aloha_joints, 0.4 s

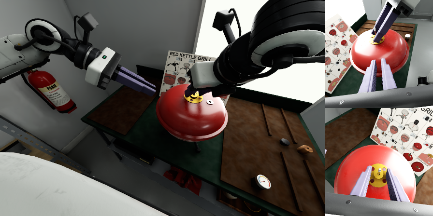R joints 118 25 -96 116 -98 68 67, 468 22 268, 53 30 -80, 49 -87 0, 40. L joints 86 82 -69 126 -56 54 -29, 410 161 286, 31 -76 -57, -93 -37 0, 13. Torso joints 370. Base. Camera 146 27 501, 66 23 -72, 33 -94 0
[1.501, 1.438, -1.202, 2.195, -0.984, 0.941, -0.500, 0.10, 2.066, 0.437, -1.669, 2.022, -1.711, 1.182, 1.178, 0.31, 0.370, 0.000, 0.000, 0.000]

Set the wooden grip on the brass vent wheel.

[1.499, 1.439, -1.203, 2.196, -0.985, 0.938, -0.501, 0.10, 2.170, 0.502, -1.606, 2.039, -1.589, 1.267, 1.173, 0.31, 0.371, 0.000, 0.000, 0.000]
